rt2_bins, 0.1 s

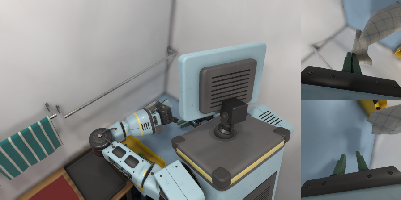R 444 -157 84, 45 59 -67, 42 53 74, 30. L 492 0 319, 76 -38 -53, 6 85 -53, 2. Base. Camera -122 456 1099, 60 -39 -70, -52 -85 2

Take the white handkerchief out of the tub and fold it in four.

0 128 128 128 128 128 128 185 129 125 128 129 127 127 247 128 128 128
